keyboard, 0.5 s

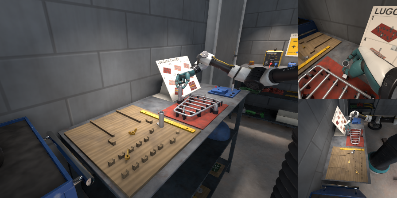R 193 275 926, -28 77 -58, -91 -3 40, 10, tips 15 30 124, 15 64 125, 6 45 62, -10 43 56, -22 42 51. Base. Camera 393, -1 36 93, 100 2 0

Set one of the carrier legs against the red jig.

> f19 w1 x10
